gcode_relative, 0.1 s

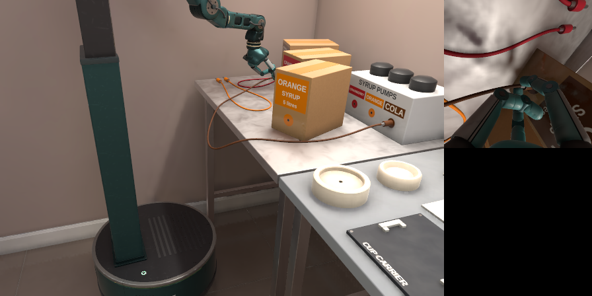R 584 120 870, 58 -18 -79, 76 -23 61, 20, tips 0 30 106, 11 6 153, -11 6 153. Base. Camera -137 -1219 1290, 30 84 -45, 94 -34 0

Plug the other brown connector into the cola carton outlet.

G91 G1 X4.4 Y-1.4 Z0.9 A0.0 B0.0 C0.0 S18.8
